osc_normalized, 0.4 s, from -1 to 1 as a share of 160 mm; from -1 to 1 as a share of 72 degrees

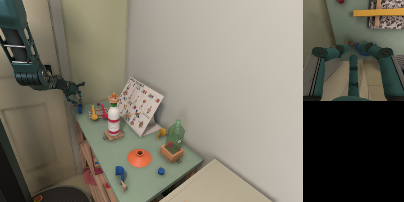R 209 447 80, 35 24 -91, -40 -84 -38, 18, tips 0 -18 152, 15 9 152, -15 8 152. Base. Camera 306 -601 587, 37 82 -43, 93 -36 11

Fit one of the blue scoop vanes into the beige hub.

[-0.004, -0.008, -0.160, -0.016, 0.005, 0.004, 0.69, 0.000, 0.000, 0.000, 0.000, 0.000, 0.000, 0.000, 0.000, 0.000, 0.000, 0.000, 0.000]
